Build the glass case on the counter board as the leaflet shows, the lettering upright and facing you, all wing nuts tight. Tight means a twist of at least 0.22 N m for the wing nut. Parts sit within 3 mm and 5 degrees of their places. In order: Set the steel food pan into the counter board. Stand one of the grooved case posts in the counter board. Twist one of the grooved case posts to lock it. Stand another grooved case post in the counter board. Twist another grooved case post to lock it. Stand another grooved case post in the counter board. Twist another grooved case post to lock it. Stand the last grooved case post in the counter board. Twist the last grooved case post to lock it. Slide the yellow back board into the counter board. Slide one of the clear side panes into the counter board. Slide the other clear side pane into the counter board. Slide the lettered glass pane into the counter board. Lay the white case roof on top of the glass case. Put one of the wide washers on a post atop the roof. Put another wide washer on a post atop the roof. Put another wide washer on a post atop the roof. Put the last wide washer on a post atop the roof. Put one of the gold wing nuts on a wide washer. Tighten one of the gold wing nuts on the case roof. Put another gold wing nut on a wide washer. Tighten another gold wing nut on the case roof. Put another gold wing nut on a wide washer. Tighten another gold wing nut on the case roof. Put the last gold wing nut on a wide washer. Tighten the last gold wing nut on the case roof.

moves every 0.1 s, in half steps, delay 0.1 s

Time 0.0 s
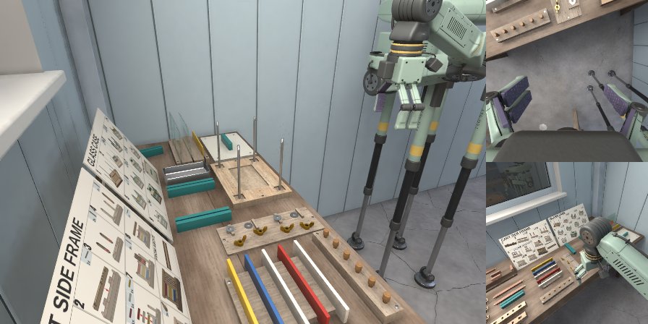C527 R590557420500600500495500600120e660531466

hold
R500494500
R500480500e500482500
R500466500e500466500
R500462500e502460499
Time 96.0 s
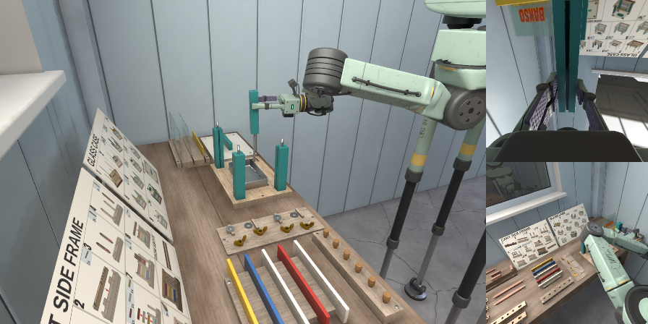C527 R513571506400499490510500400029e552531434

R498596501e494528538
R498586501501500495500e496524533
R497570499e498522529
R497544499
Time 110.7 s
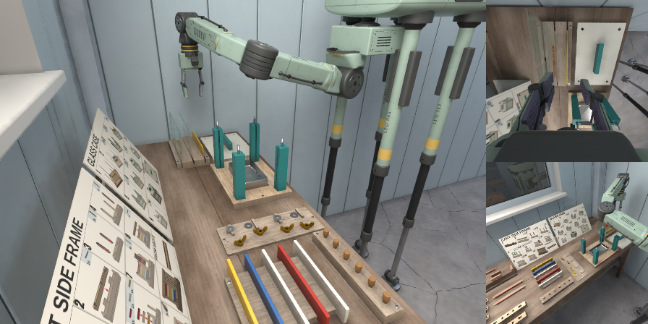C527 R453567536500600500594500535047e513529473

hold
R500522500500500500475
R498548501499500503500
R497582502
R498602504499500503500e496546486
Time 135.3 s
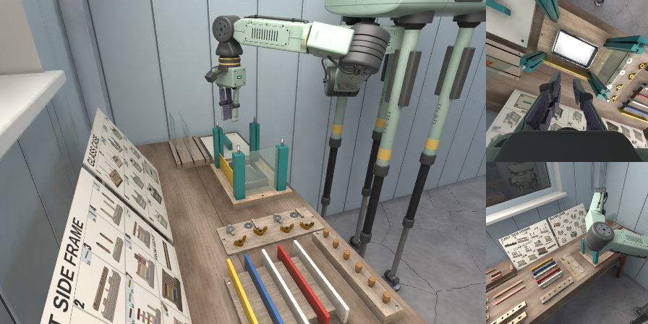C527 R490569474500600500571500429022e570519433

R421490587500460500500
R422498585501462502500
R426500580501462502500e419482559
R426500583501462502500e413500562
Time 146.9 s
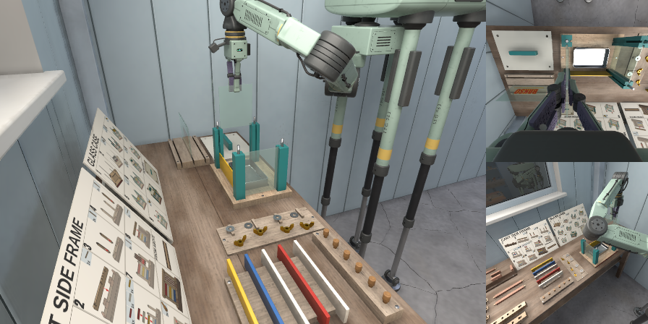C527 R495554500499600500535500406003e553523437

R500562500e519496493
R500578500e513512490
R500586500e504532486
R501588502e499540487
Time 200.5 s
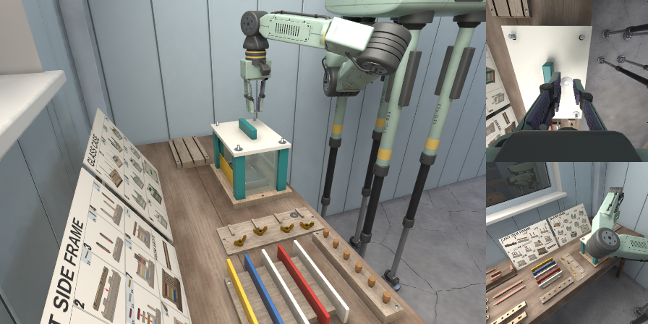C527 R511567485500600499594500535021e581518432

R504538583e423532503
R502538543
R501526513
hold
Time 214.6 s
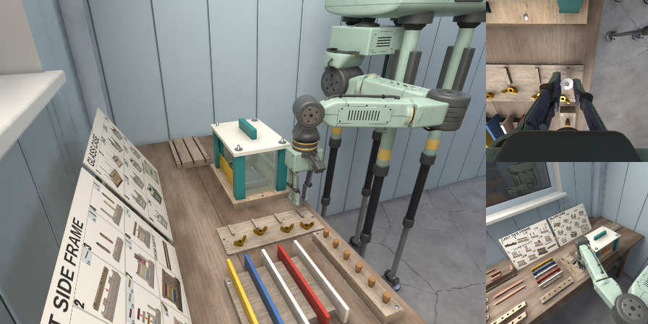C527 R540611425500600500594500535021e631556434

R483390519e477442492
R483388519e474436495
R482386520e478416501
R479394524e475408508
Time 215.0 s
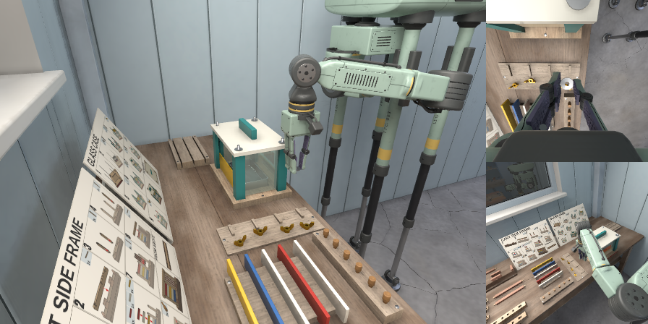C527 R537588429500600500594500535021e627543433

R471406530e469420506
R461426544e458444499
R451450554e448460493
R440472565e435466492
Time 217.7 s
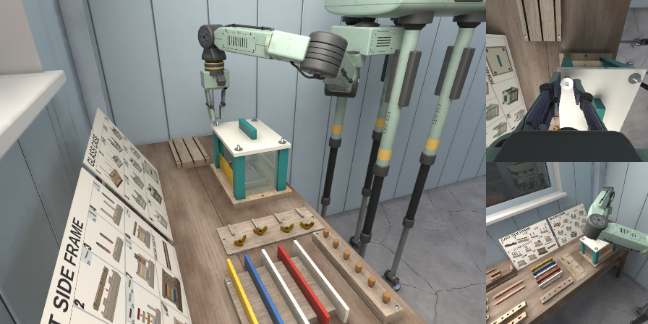C527 R479576493500600500594500535021e550523439

R500510500
R500508500
R500508500
hold
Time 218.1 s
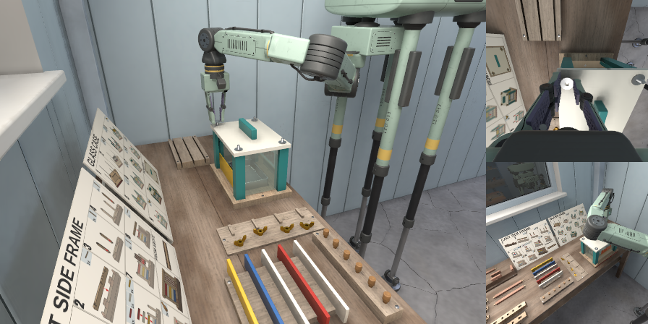C527 R479578493500600500594500535021e550524438

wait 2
R500500500
R500494500
R500488500
R500484500
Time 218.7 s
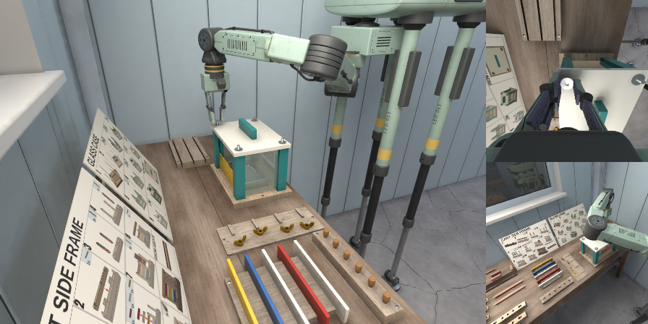C527 R479577493500600500594500535021e550524438

hold
hold
hold
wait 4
R500504500
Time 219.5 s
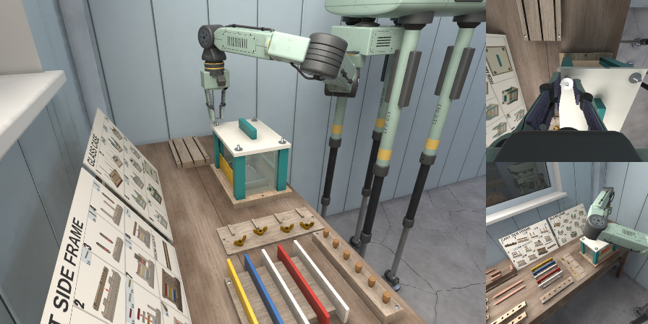C527 R479576493500600500594500535021e550523439

R501510502
R501512502
R500510500
R500508500
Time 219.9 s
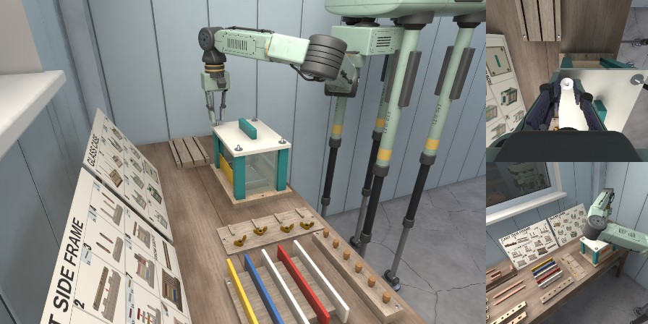C527 R479578493500600500594500535021e550524438

R500508500
Re501494502
hold
hold
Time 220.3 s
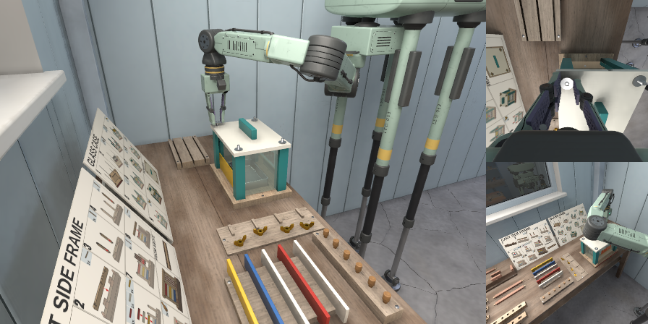C527 R479579493500600500594500535021e550524438

R499504498
R499508498
R500512500
R500510500
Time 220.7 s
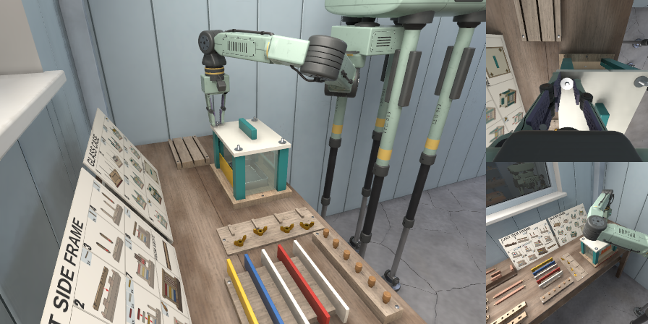C527 R479580493500600500594500535021e550524438

R500506500
R500502500500500500514
R502502499500500500508
hold
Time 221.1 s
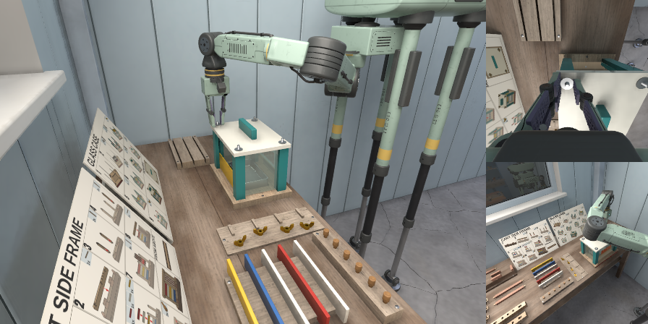C527 R479581493500600500594500535023e550525438

R500500500
hold
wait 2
R501478497
R503458489500496500486
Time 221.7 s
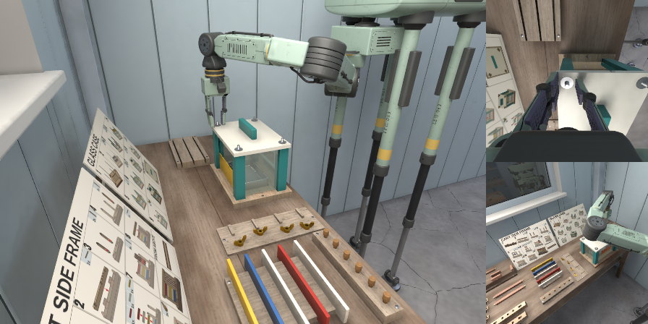C527 R479581493500600500594500535029e550525438

R513452458500480500500e536476491
R526462425500466500500e562478480
R533468402500458500500e576482476
R535472394500454500500e580486479
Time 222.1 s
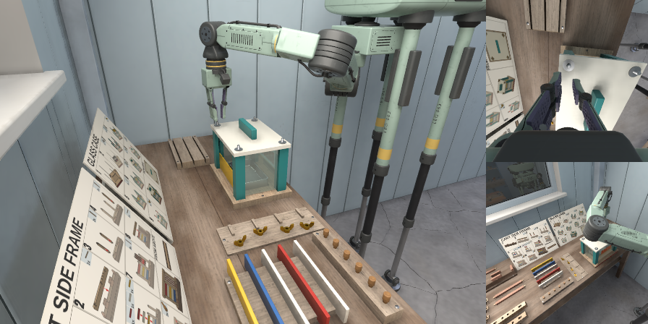C527 R480574487500600500590500543019e557521436

R536476391500452500500e578490482
R537482393499452498500e573492486
R537488393499452498500e567494489
R535494397500454500500e560496493
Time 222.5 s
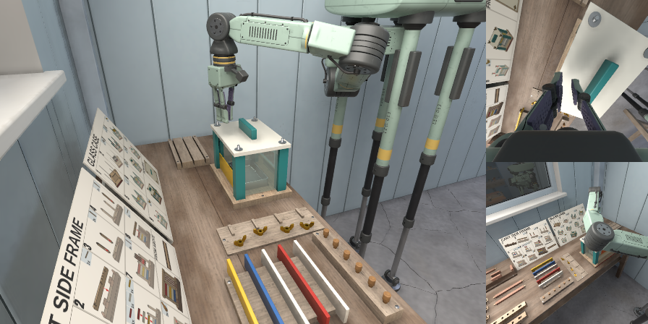C527 R489568463500600500568500573015e574519432

R533502402500456500500e554500494
R534508399499456498500e548502495
R531516406499458498500e539506496
R529528411500458500500e536512495
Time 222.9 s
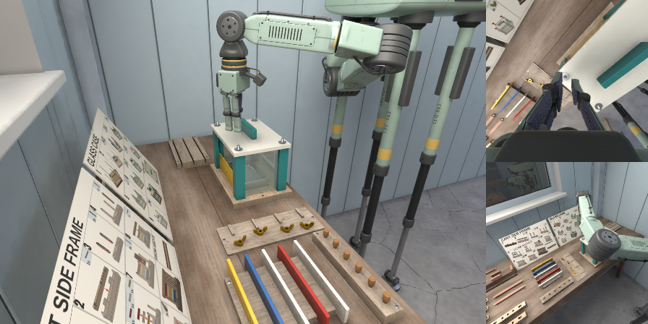C527 R497567441500600501540500592015e586519431

R528550417498458501500e534522492
R526570422497458499500e529528490
R523586429499460498500e523534489
R521590437500464500500e519538489
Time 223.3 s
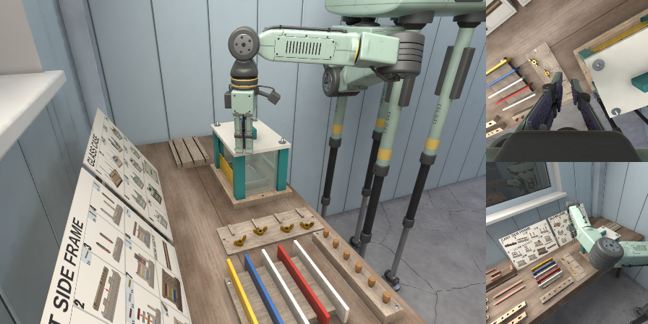C527 R503577423500600500510500599015e593523429

R521592441498466501500e519542489
R521592441498466501500e515544489
R520594440498464501500e510546489
R517592446498468501500e507542492
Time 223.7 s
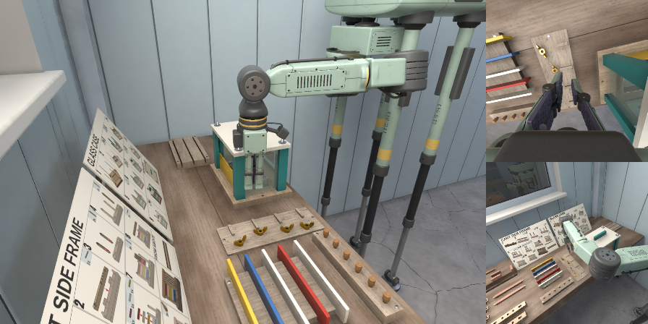C527 R508597410500600501484500599015e596532427

R511576463498478501500
R506558483
R502532496
hold
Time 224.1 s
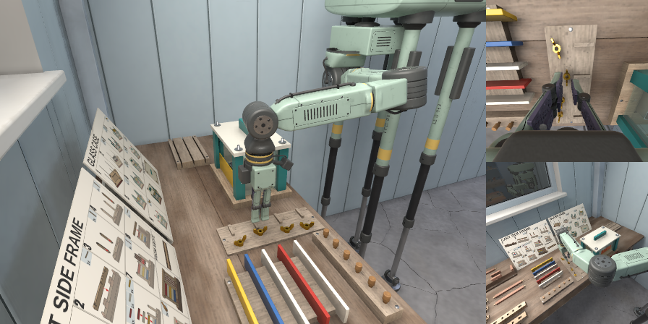C527 R510612402500600500468500595015e597540425

R498498501500500500500
hold
hold
R500500500
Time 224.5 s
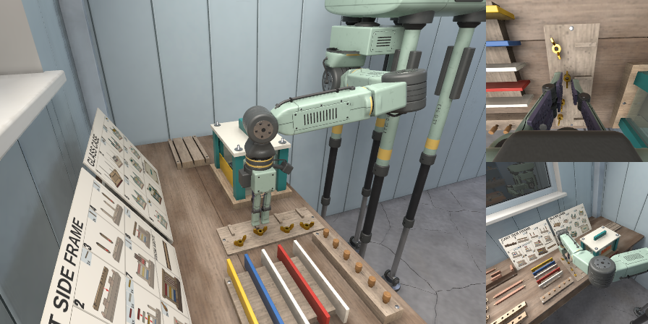C527 R510614402500600500468500595015e597541425

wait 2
R500512500
R501526502
R501536502
R500536500
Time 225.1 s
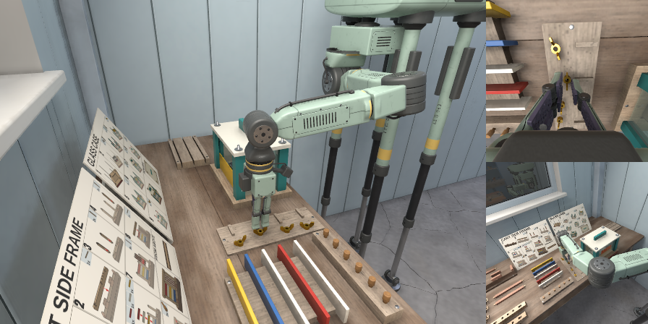C527 R510618402500600500468500595015e597543425

R500528500
R500520500e497504499
hold
R500502500
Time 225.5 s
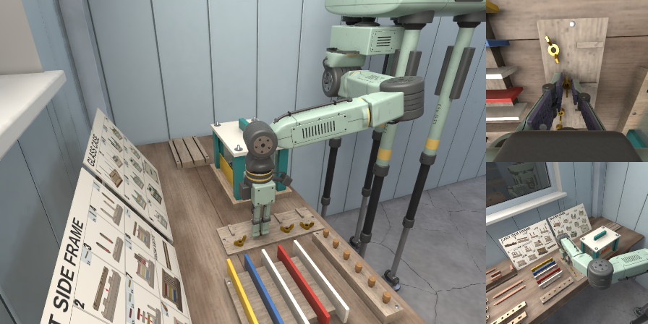C527 R510623402500600500468500595015e597546425

hold
R500500500500500500484
hold
hold
hold
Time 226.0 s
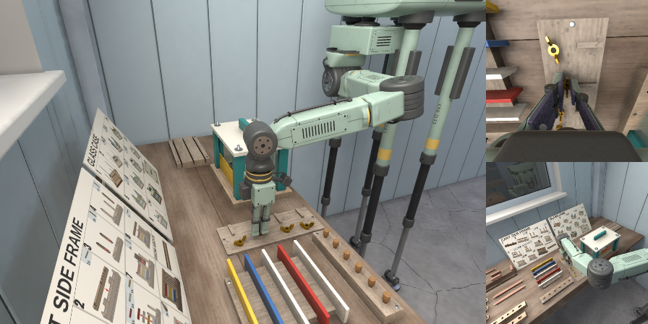C527 R510623402500600500468500595007e596545425

hold
hold
hold
hold
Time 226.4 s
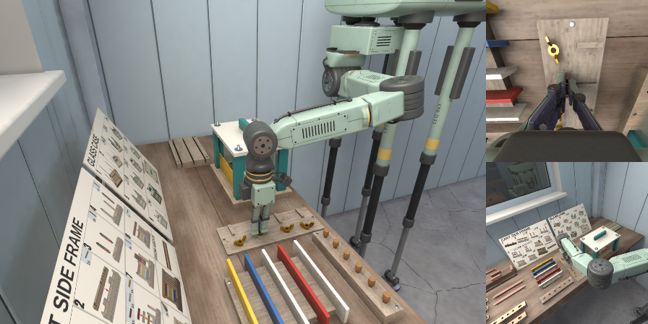C527 R510623402500600500468500595003e596545425

hold
hold
R500480500
R500454500
R500422500
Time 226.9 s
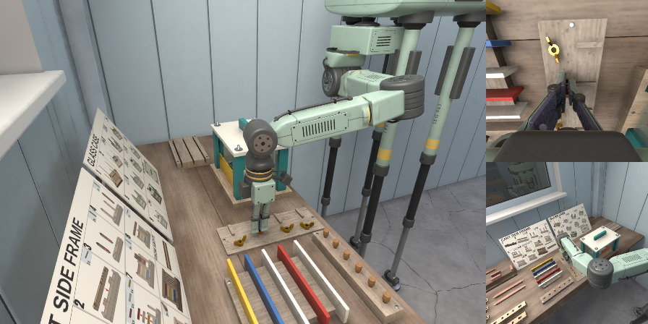C527 R510621402500600500468500595003e597545425

R500402504e502448508
R493394520500504500500e499442510
R485400539500508500500e493444511
R482416552500512500500
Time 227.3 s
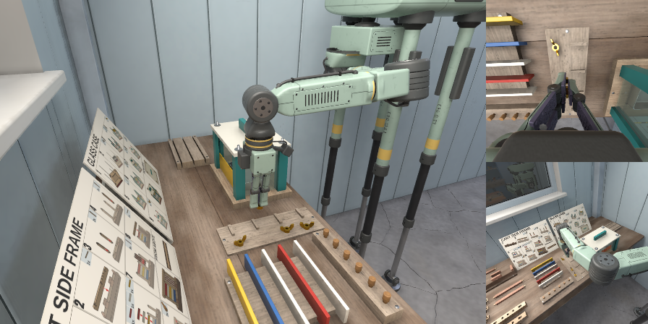C527 R509600405499600500470500595003e598535426

R479432559502514499500
R476444567502514499500
R473444576502516499500e477466509
R471442582500518500500e474462511
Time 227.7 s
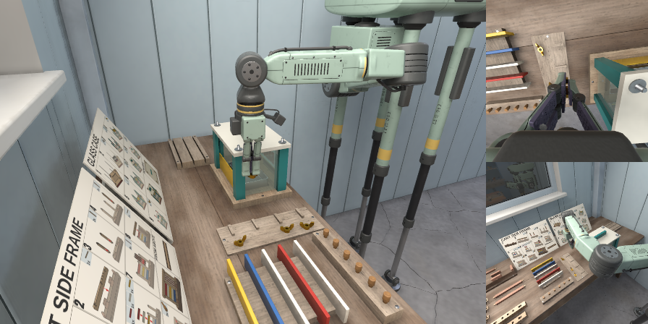C527 R505586418500600500480500598003e595527428

R470442584500518500500e471470510
R470444584502520499500e463498501
R471448582502518499500e461504500
R479476556502512499500
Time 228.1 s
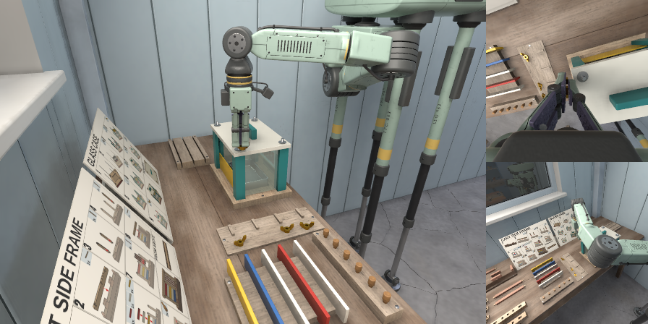C527 R498574436500600500494500600003e589522430

R491506528500506500500
R498514508
hold
R500502500
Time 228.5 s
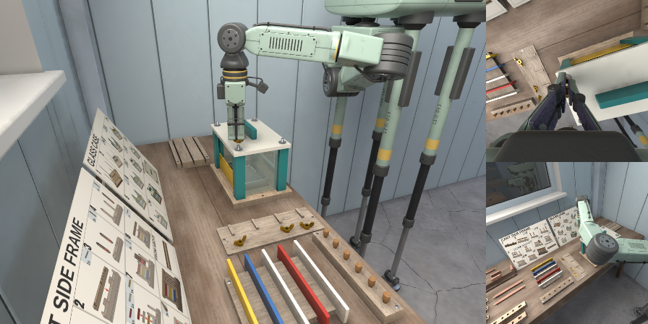C527 R496573442500600500498500600003e585523430

hold
hold
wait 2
R500502500
R500506500
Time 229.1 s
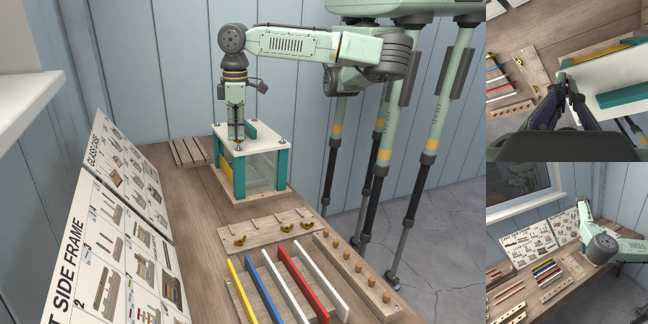C527 R496574442500600500498500600003e585523430

R500510500
R500510500
R500510500
R500510500
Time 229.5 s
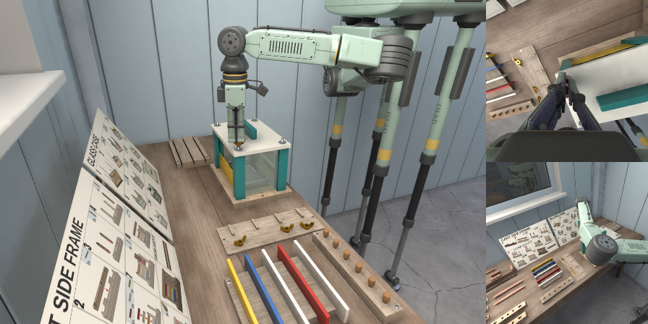C527 R496576442500600500498500600003e585524429

R500508500
hold
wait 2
R500502500
R500506500500508500500
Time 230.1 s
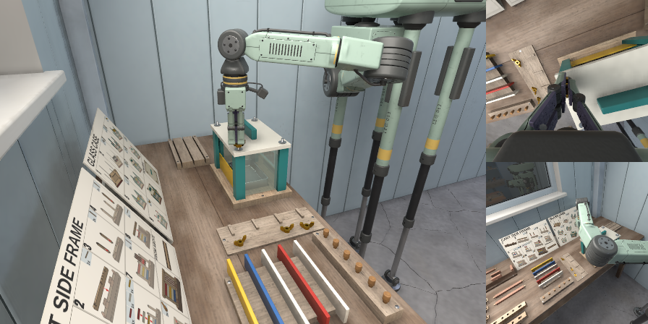C527 R496577442500600500498500600003e585525429

R501504502500550500500e498510497
R502502503500594500500
R503500505500618500500e495530491
R503500505499622498500
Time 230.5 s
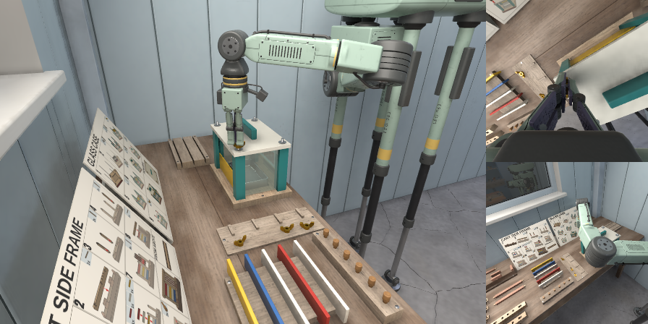C527 R496578442499600500531500595003e585527428

R505500504499622498500e496528493
R505500501502614499500
R503500501502572499500
R502500499500528500531
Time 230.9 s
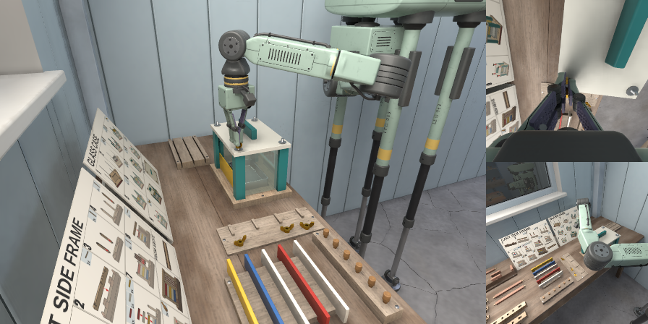C527 R497578443500600500592500538003e584534426

hold
hold
R498500501500500500500
hold
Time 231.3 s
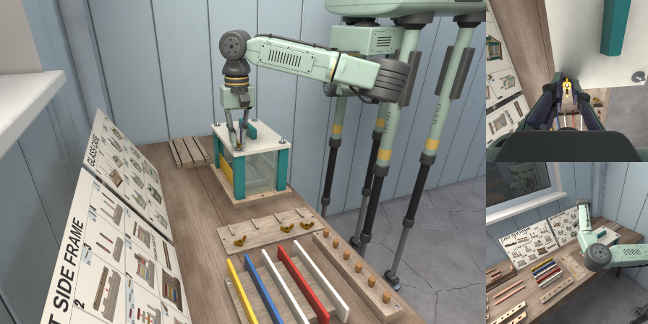C527 R497578443500600500596500526019e584535426

hold
hold
hold
R499498478e501492502
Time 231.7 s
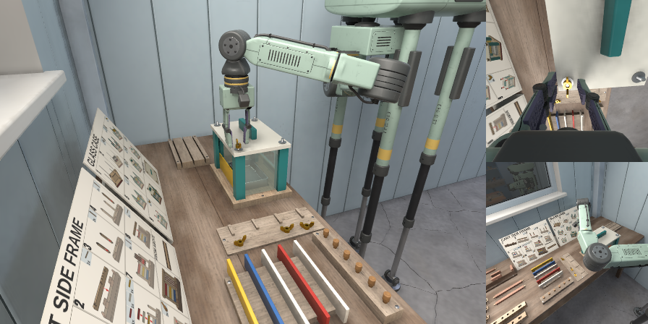C527 R497578443500600500596500526037e584535426

R495494456500498500500e507476505
R489496453500486500500e502466508
R481498463500474500500e491472508
R473500477500468500500
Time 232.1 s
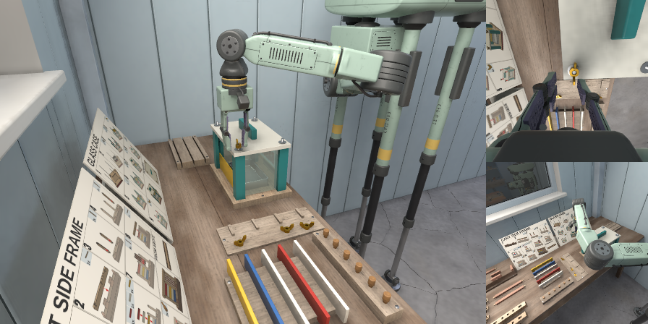C527 R496577436500600500594500533037e585531427

R466500485498468501500
R469500502498468501500
R475500517498466501500
R480500525500466500500e481486507
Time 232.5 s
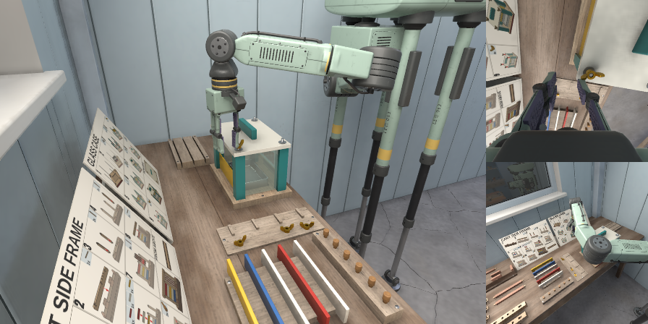C527 R490577434500600500584500554037e579529428

R484500528500468500500
R499500531500468500500
R517500529501468502500e514504496
R529500527501466502500e526506494
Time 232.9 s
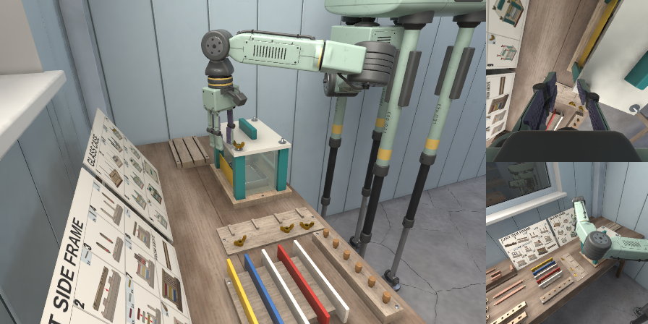C527 R488577439501600500569500572037e576527429

R535500521500466500500e533498497
R540500505500468500500
R541498488502468499500
R542500478502468499500
